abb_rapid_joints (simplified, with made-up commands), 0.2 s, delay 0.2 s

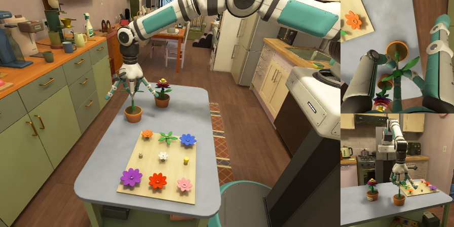R joints 3 69 49 0 63 61, 770 -34 139, 0 0 -100, 44 -90 0, 17, tips 0 -17 133, 107 -35 135, 10 13 132, -10 14 132, -107 -35 135. Torso joints 752. Base. Camera 449 639 546, 17 -81 -57, -97 -24 6
MoveAbsJ [2.8,68.9,48.8,0.3,62.6,60.9], v10, fine, tool0;
g_MoveTo 17.4;
Set_thumb [0.0,-17.0,132.5];
Set_index [106.6,-35.1,134.6];
Set_middle [9.5,13.4,132.5];
Set_ring [-9.6,13.6,132.4];
Set_little [-106.6,-35.1,134.6];
Set_torso [751.7];
Set_base [0.0,0.0,0.0];

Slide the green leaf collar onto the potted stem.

MoveAbsJ [2.8,70.7,48.3,0.3,61.3,60.9], v60, fine, tool0;
g_MoveTo 16.3;
Set_thumb [0.0,-16.0,132.5];
Set_index [110.2,-36.0,131.3];
Set_middle [9.3,13.2,132.4];
Set_ring [-9.7,13.6,132.1];
Set_little [-110.2,-36.0,131.3];
